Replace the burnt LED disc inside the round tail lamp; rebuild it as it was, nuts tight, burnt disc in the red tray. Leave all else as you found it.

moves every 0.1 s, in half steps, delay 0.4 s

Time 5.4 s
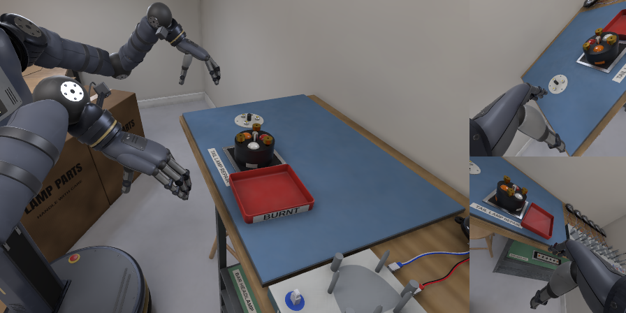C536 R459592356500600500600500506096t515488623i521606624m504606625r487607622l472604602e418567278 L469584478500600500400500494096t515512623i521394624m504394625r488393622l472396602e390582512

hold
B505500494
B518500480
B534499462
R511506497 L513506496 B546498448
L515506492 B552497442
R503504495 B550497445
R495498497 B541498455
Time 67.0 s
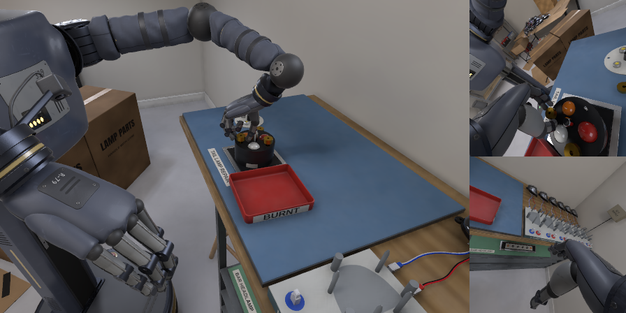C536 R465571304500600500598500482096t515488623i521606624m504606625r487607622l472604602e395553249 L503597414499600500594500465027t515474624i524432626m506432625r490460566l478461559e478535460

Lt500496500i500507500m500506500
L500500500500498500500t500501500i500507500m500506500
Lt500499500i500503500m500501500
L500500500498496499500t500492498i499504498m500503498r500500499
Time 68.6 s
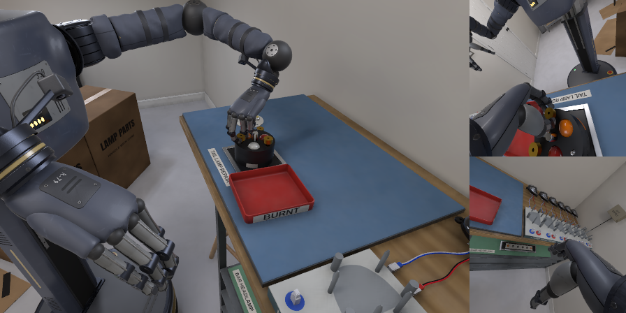C536 R465571304500600500598500482096t515488623i521606624m504606625r487607622l472604602e395553249 L503597414500600501566499575016t514470624i524439625m506438625r490460559l479460554e469536481

L500500500501414498500
L500500500501430498500r500498499e475448509
L498500499500440500500
L497500501500442500500e491480500
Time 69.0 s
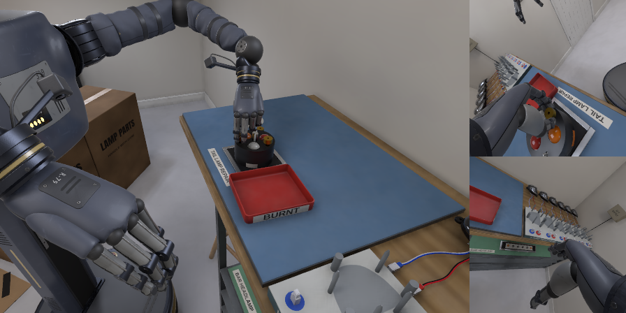C536 R465571304500600500598500482096t515488623i521606624m504606625r487607622l472604602e395553249 L503597414499600501495499600016t514469624i524439625m506438625r490458557l478458552e457533496

L497500501500440500500e496510507
L497500501500436500500e504526505
L498500499500434500500e513534500
L500500500500424500500e525546491
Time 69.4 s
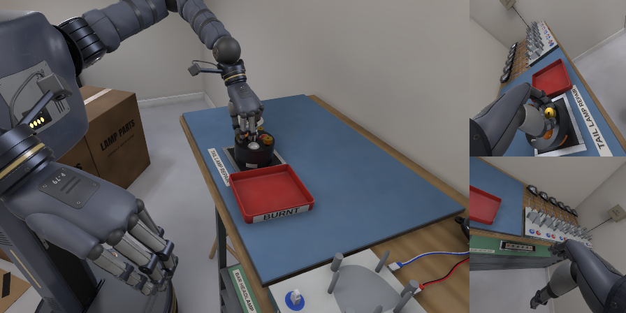C536 R465571304500600500598500482096t515488623i521606624m504606625r487607622l472604602e395553249 L503597414500600501446499584016t514470624i524439625m506438625r490457556l478458551e452523499

L500500500502408501500t505485496e543536470
L500500500502396501500
L500500500500390500500
L498500499500388500500e564484407
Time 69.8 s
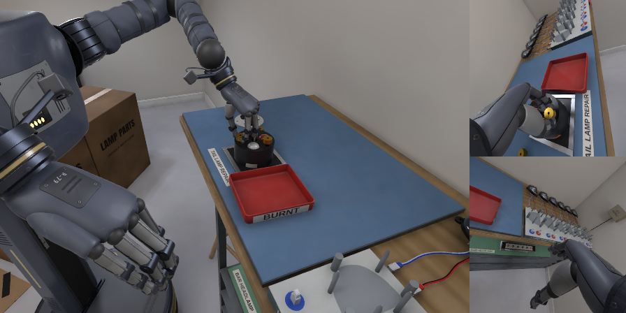C536 R465571304500600500598500482096t515488623i521606624m504606625r487607622l472604602e395553249 L503597414500600500414500551016t514470624i524439625m506438625r490457555l478458551e452527499

L498500499501388503500e558476397
L500500500501390503500
L498500499503390504500e538488409
L498500499503390504500e526462407
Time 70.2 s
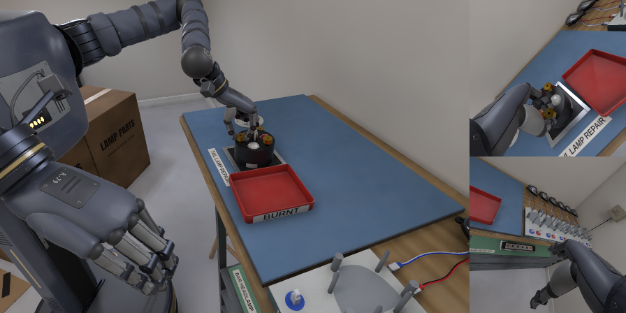C536 R465571304500600500598500482096t515488623i521606624m504606625r487607622l472604602e395553249 L503597414500600499403500477016t515470624i524439625m506438625r490457555l478458551e463531489

L498500499501388503500e516454413
L498500499502400501500t502484495e507462429
L498500499501424503500
L500500500501454503500e505500478
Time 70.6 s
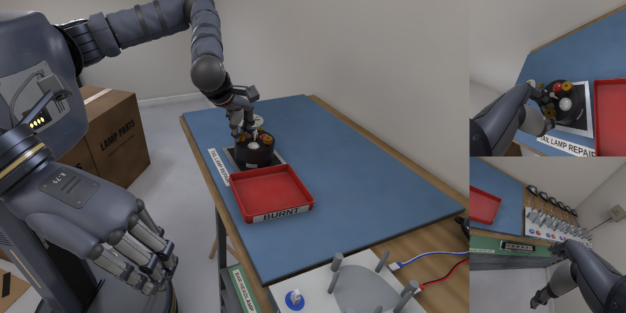C536 R465571304500600500598500482096t515488623i521606624m504606625r487607622l472604602e395553249 L503597414500600499449499414016t516470624i524439625m506438625r490457555l478458551e473528470

L500500500499480502500
hold
hold
hold
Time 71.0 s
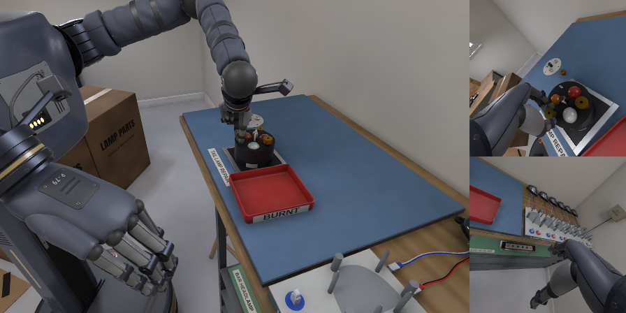C536 R465571304500600500598500482096t515488623i521606624m504606625r487607622l472604602e395554249 L503597414500600500511500401016t515470624i524439625m506438625r490457555l478458551e475521456

Lt501492498i499505499m500504499
L498500499500504500500t499500500i500500501m500501500
L498500499500516500500t500502500i500499500m500499500
L498500499500534500500t500503500i500497500m500497500
L500500500500566500500t500503500i500496499m500496500
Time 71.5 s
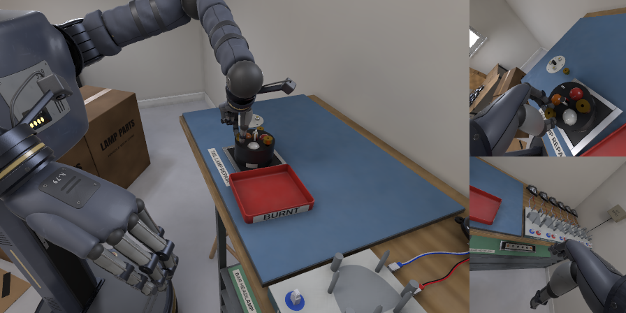C536 R465571304500600500598500482096t515488623i521606624m504606625r487607622l472604602e395553249 L503597414500600500515500401016t515470624i524439625m506438625r490457555l478458551e476521455

L500500500500594500500t500503500e483476536
L499500502500606500500t500501500i500496500r500501502l500501501
L497498501500610500500m500499500r500502504l501502503e471480564
L499500502500610500500r500503505l501502506
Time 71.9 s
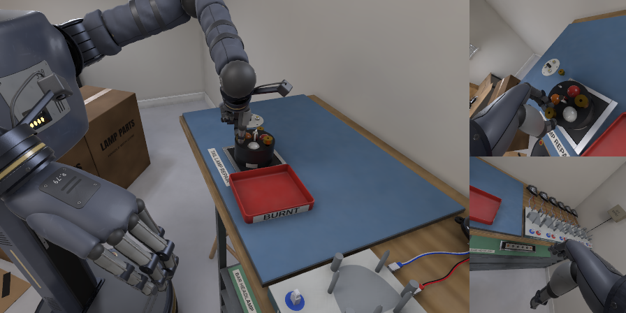C536 R465571304500600500598500482096t515488623i521606624m504606625r487607622l472604602e395553249 L503597414500600500497500400022t515473624i524436626m506436625r490457555l478458551e475520456

L499500502498608499500r500501506l500500504e458500589
L499500502498608499500m501499500l500501502e453530607
L499498502500608500500r500499503l500500502
L502500501500606500500r500500502
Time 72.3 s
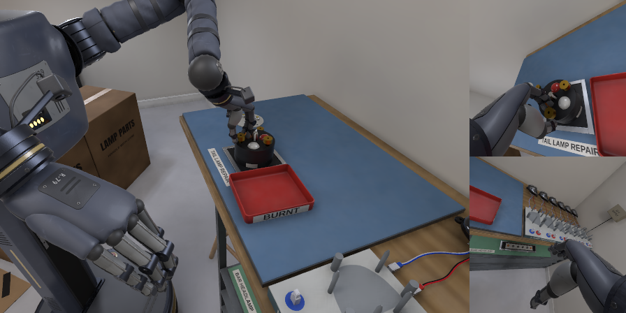C536 R465571304500600500598500482096t515488623i521606624m504606625r487607622l472604602e395553249 L503597414499600500426500432027t515474624i524432626m506433625r490458558l478460553e471516466

L503502499498602499500m501497500e447522572
L503502499498588499500r500501501l501500501
L502498501498574499500r500501501
L501500503499568502500l500500501
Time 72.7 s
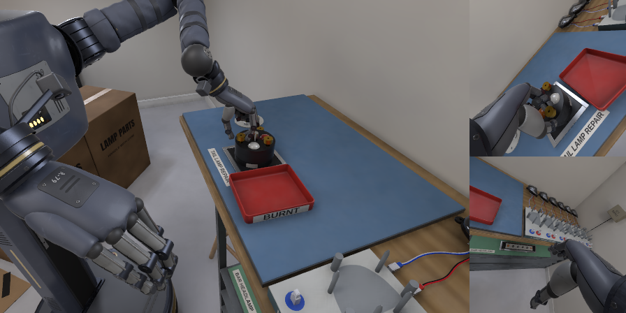C536 R465571304500600500598500482096t515488623i521606624m504606625r487607622l472604602e395553249 L502597414499600501400499506027t515474624i524432626m506434625r490459564l478460557e461520487

L504498502500566500500r500500501l500501501
L504500500500564500500e498532512
L502500501500562500500e506558510
L499500502500564500500e511562506
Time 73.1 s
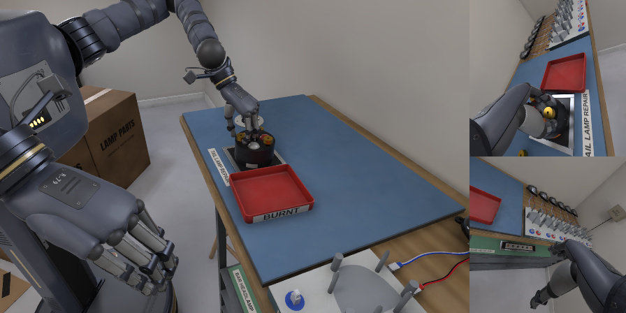C536 R465571304500600500598500482096t515488623i521606624m504606625r487607622l472604602e395553249 L503597414500600501423499563028t515474624i524432626m507432625r490460565l479460558e452523498

L500500500498574499500e519554494
L500500500498584499500e532558478
L500500500500592500500
L501502498500602500500
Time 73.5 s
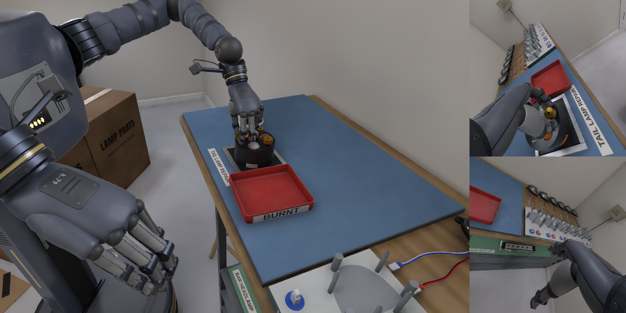C536 R465571304500600500598500482096t515488623i521606624m504606625r487607622l472604602e395553249 L503597414500600501459499591028t515474624i524432626m507432625r490460566l479461559e452530501

L501500498500608500500
L501500498500610500500
L501500498501610498500e554498413
L501500498501610498500e550484409
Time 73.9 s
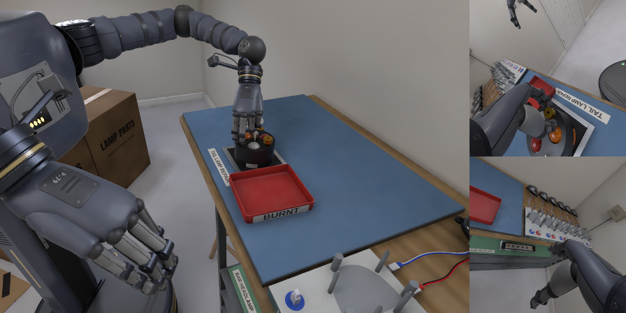C536 R465571304500600500598500482096t515488623i521606624m504606625r487607622l472604602e395553249 L503597414500600501521499598028t515474624i524432626m507432625r490460566l479461559e458541497

L500500500501610498500
L500500500501610498500e534480418
L500500500503598499500e521456430
L502498501504578497500e512452447
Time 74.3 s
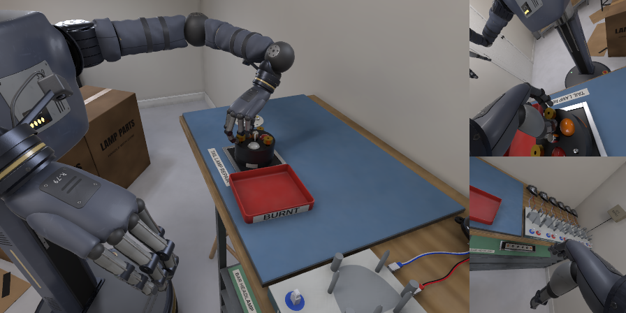C536 R465571304500600500598500482096t515488623i521606624m504606625r487607622l472604602e395553249 L503597414500600499586500552028t515474624i524432626m507432625r490460566l479461559e470544480

L501500503504550497500
L501500503501522498500
L501502503500506500500
hold
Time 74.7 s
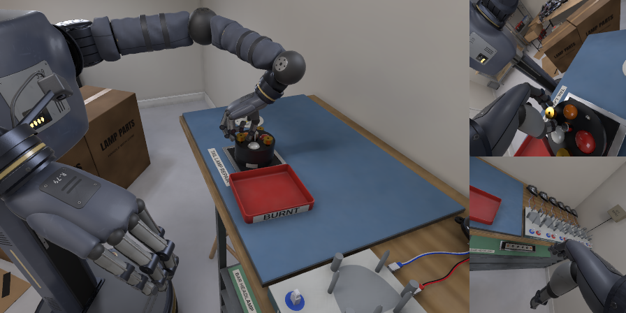C536 R465571304500600500598500482096t515488623i521606624m504606625r487607622l472604602e395553249 L503597414499600499598500480028t515474624i524432626m507432625r490460566l479461559e477539464

hold
Lt500495500i500507499m499505500
L500498500501498498500
Li500506500m500505500
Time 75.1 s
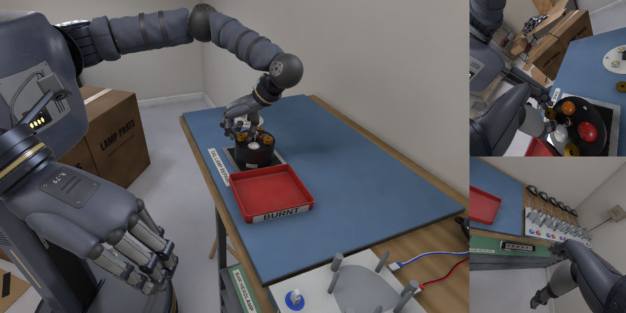C536 R465571304500600500598500482096t515488623i521606624m504606625r487607622l472604602e395554249 L503597414500600500593500464028t515474624i524432626m507432625r490460566l479461559e477536460

L499500502500496500500t500501500i499500500m500505500
hold
L500500500500496500500t501498500i499503500m500499500
L502500501500484500500t501491498i500506499m500501499r500500499l500500499
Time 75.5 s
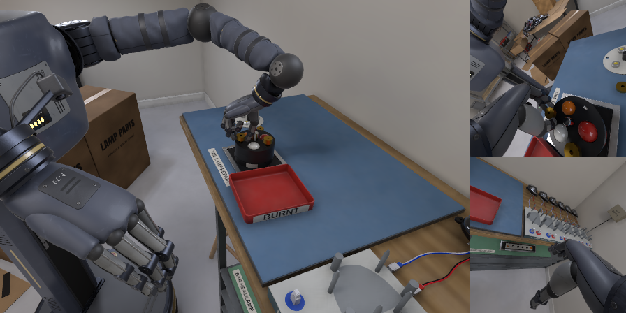C536 R465571304500600500598500482096t515488623i521606624m504606625r487607622l472604602e395554249 L503597414500600500594500465020t515471624i524436625m506436625r490460566l479461559e478536460

L502500501500464500500t501489497i500507498m500504498r500500497l501500497e497502514
L500500500500434500500t501492498i499505498m500503499
L499500502500406500500t503491498i499506498m500504498r500500497l501499497e481504558
L499500502498394499500t503490498i498507498m500505498r500500497
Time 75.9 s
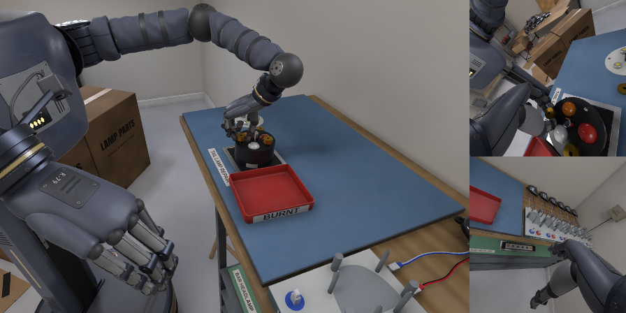C536 R465571304500600500598500482096t515488623i521606624m504606625r487607622l472604602e395554249 L503597414500600500595500468019t515472625i524437626m506437625r490460566l479461559e477536461

L499498502498392499500t503488497i498508498r500500497l500500498e464496583
L499498502498390499500t504486496m500506498r500500497l500500498
L499500502500390500500t504484495i499509497m499507497r500500497l500500498e448492586
L499500502499390502500i499510497l500499498
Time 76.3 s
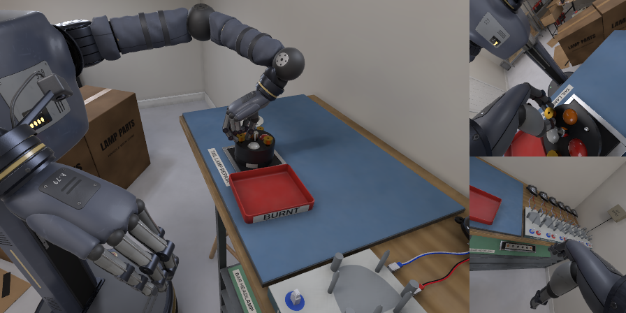C536 R465571304500600500598500482096t515488623i521606624m504606625r487607622l472604602e395553249 L503597414500600501598499522017t513470624i524438625m506438625r490460562l479461556e475537468

L499500502498392499500r500499498l500499498e438482576
L497498501498398499500
L497498501498402499500e449466546
L497500501500414500500r499499499l500499499
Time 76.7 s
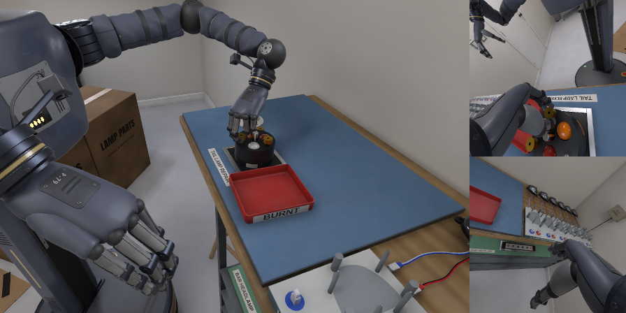C536 R465571304500600500598500482096t515488623i521606624m504606625r487607622l472604602e395553249 L503597414500600501551499586016t514469624i524438626m506439625r490460559l479460553e466536485

L497500501501430498500e474450511
L498500499501438498500e487460500
L496500498500440500500t504485495i497511496r500499499e493484501
L496500498500438500500t504487496i498509497m500505498e497508505
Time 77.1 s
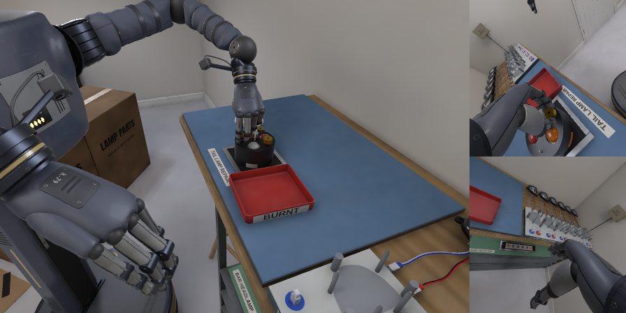C536 R465571304500600500598500482096t515488623i521606624m504606625r487607622l472604602e395553249 L503597414499600500479500598016t514469624i525438626m506439625r490459557l478459552e455531498

L498500499500436500500t505485496i498510497r500498499e504526505
L498500499500434500500m500506498e512532499
L498500499500426500500t505484495
L498500499502414501500i498511496
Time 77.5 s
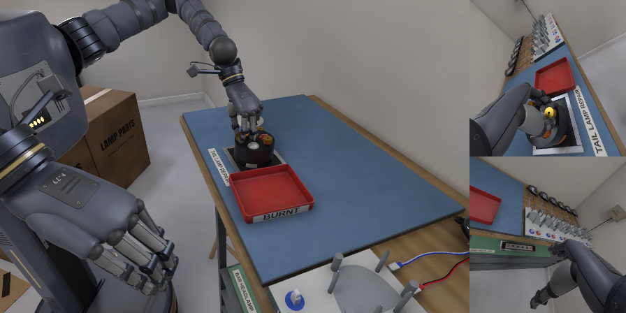C536 R465571304500600500598500482096t515488623i521606624m504606625r487607622l472604602e395553249 L503597414500600500437500578016t514469624i524438626m506439624r490458556l478458551e451524500

L499500497502402501500
L499500497502396501500
L499500497502392501500
L501500498502390501500e560490403
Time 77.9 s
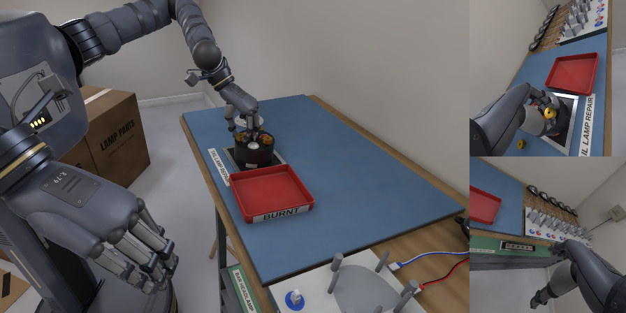C536 R465571304500600500598500482096t515488623i521606624m504606625r487607622l472604602e395554249 L503597414500600499407500536016t514469624i524438626m506439625r490457556l478458551e454529499

L501500498502388501500
L499500497504388502500e543498409
L499500497503390504500e529474405
L498500499501390503500e517456412
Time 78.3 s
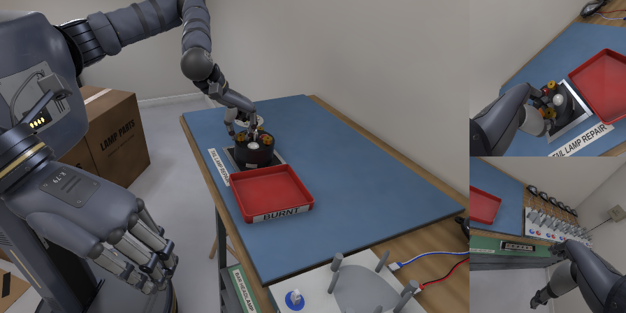C536 R465571304500600500598500482096t515488623i521606624m504606625r487607622l472604602e395554249 L503597414500600499408499461016t514470624i524438625m506439625r490457556l478458551e465527484

L501500498502400501500e511472431
L501500498502422501500e506486454
L500500500501450503500
L500500500499476502500
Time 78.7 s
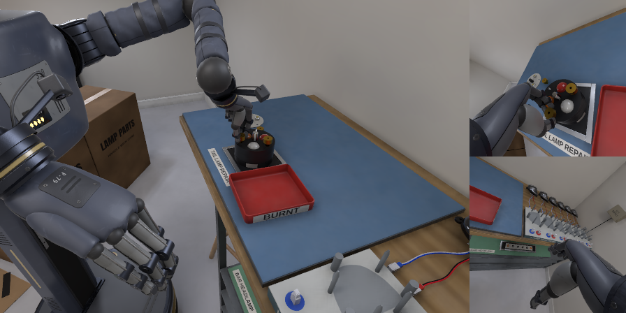C536 R465571304500600500598500482096t515488623i521606624m504606625r487607622l472604602e395553249 L503597414500600499464499407016t514470624i524438625m506439625r490457556l478458551e474524465

hold
Lt504489497i498508497m500502499
hold
Lt502494499i499505499
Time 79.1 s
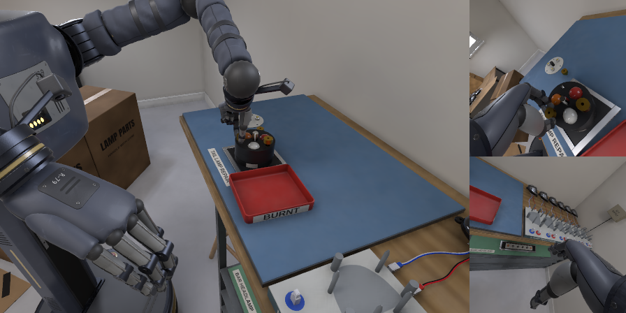C536 R465571304500600500598500482096t515488623i521606624m504606625r487607622l472604602e395553249 L503597414501600500513500401016t514470624i524438625m506439625r490457556l478458551e475520455

Lt500499500i500501500m500501500
L500500500500510500500t500501500i500499500m500499500
L500500500500524500500t500502500i500498500m500497500
L500500500500546500500t500503500i500497500m500496500
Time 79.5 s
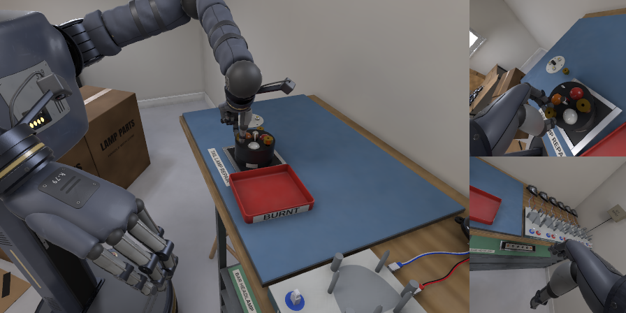C536 R465571304500600500598500482096t515488623i521606624m504606625r487607622l472604602e395553249 L503597414500600500514499401017t515470624i523438625m506439625r490457556l478458551e475521455

L500500500500578500500t500503500e487478525
L500500500500602500500t500501500
L497498501500608500500i500498500m500498500r500501501l500500501
L497498501500608500500r500502504l500501504e469486572
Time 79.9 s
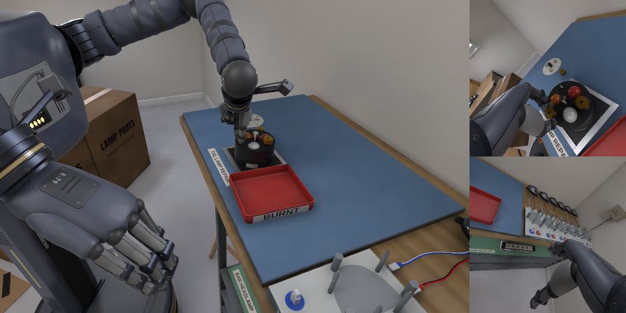C536 R465571304500600500598500482096t515488623i521606624m504606625r487607622l472604602e395553249 L503597414500600500502500400021t515472624i524435626m506437625r490457556l478458551e475520456

L499500502500610500500t500501500r500501503l500501503
L497500501500610500500m500499500r500502506l501502505
L499500502500608500500r500500504l500500503e451536607
L499500502498606499500r500500504l500500503
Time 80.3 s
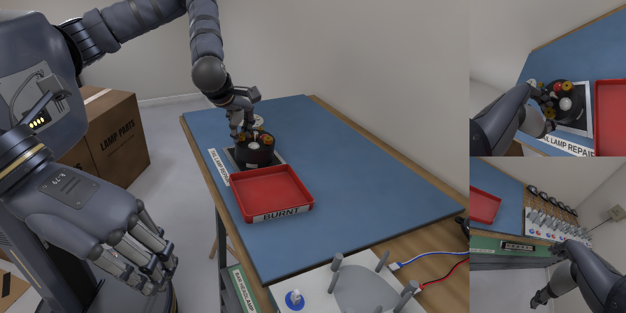C536 R465571304500600500598500482096t515488623i521606624m504606625r487607622l472604602e395553249 L503597414500600500435499424026t514474624i524433626m506434625r490457556l478458551e472516464

L502500501498602499500t501500500m501497501r500500502e445528584
L504502500498594499500m501497501r500500502
L503500499500580500500r500501501l501500501
L500500500500568500500r500501501
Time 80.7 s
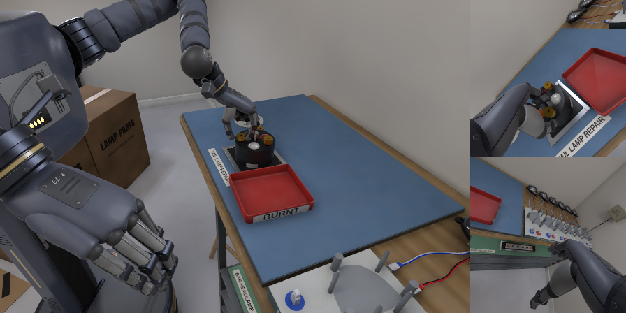C536 R465571304500600500598500482096t515488623i521606624m504606625r487607622l472604602e395553249 L503597414499600501400499495026t514475624i524432626m505435624r490459563l478460557e463519484

L500500500498564499500r500501501
L502500501498564499500m500501500r500500501l500501501e494524512
L504500502500564500500e501544512
L501500503500564500500e508556506
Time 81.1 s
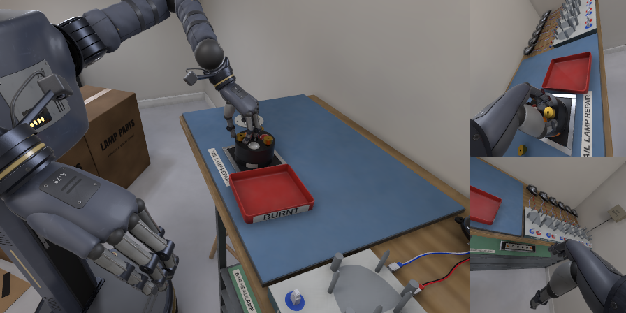C536 R465571304500600500598500482096t515488623i521606624m504606625r487607622l472604602e395553249 L503597414500600501418499557028t515475624i524432626m506431625r490459565l478460558e453523498

L500500500500568500500e512558502
L500500500500578500500e524562488
L500500500500590500500
L500500500500598500500
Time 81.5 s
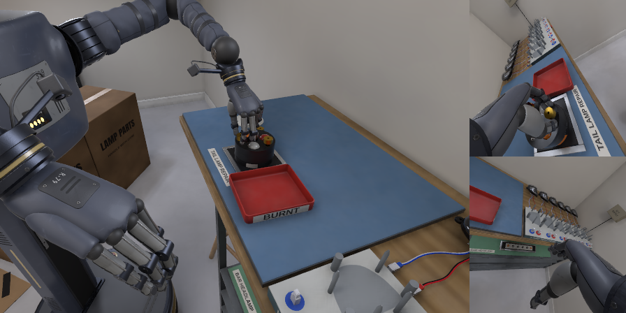C536 R465571304500600500598500482096t515488623i521606624m504606625r487607622l472604602e395553249 L503597414500600501452499588028t515474624i524432626m506432625r490460566l478461559e452529501

L501500498498606499500
L501500498498610499500e560508423
L501500498500610500500
L501500498501610498500e553494411
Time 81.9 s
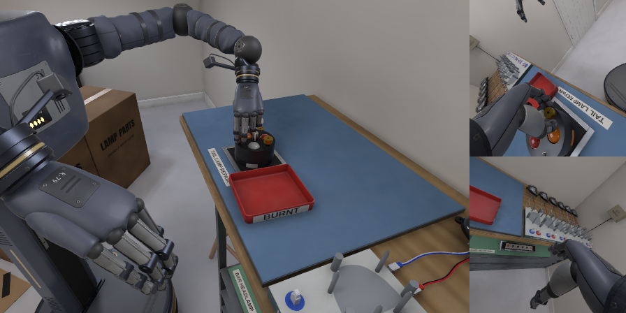C536 R465571304500600500598500482096t515488623i521606624m504606625r487607622l472604602e395553249 L503597414500600501511499599028t515475624i524432626m506432625r490460566l478461559e457540498

L500502500501612498500e547490410
L500500500503612499500
L500500500504608497500e526472424
L500500500504592497500e519464438
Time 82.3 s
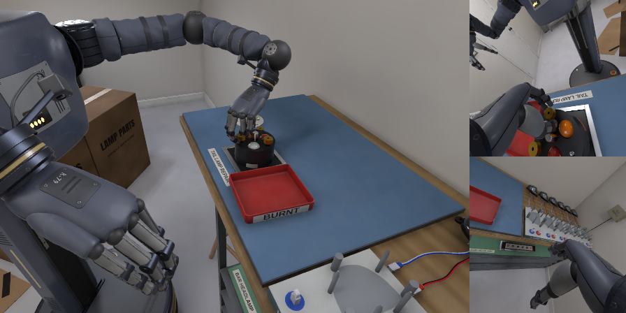C536 R465571304500600500598500482096t515488623i521606624m504606625r487607622l472604602e395554249 L503597414500600499579501562028t515475624i524432626m506432625r490460566l478461559e468543483

L502498501503570499500e510462455
L499500502500540500500
L499500502501516498500
hold
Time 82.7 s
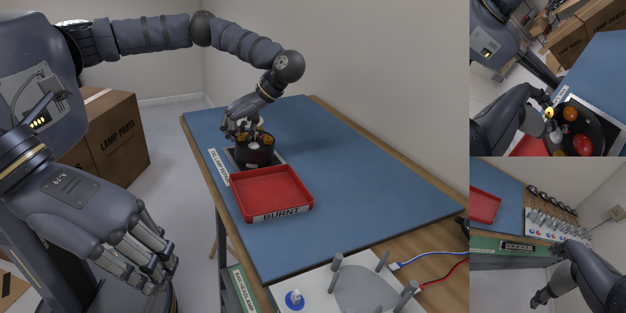C536 R465571304500600500598500482096t515488623i521606624m504606625r487607622l472604602e395553249 L503597414500600499599500486028t515474624i524432626m506432625r490460566l478461559e476540466

L502500501
Lt500498500i500504500m500503500
Lt500495500i500506500m500505500
L500500500500498500500i500506500m500505500
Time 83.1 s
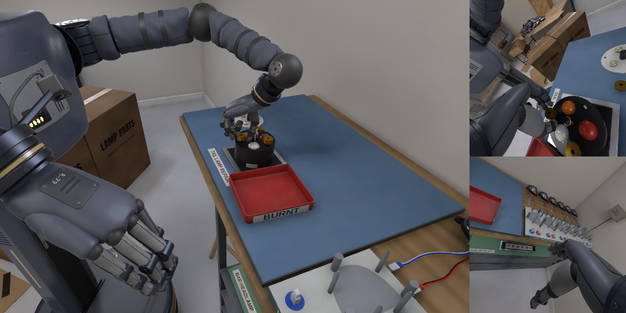C536 R465571304500600500598500482096t515488623i521606624m504606625r487607622l472604602e395553249 L503597414500600500592500462028t515474624i524432626m506432625r490460566l478461559e478535460

Lt500496500i500507500m500505500
L500500500500498500500t500499499i500503499m500501499
L500500500500498500500t500492498i499505498m500504498r500500499l501500499
L500502500500496500500t501485496i499507497m499506497r500500497l501500497
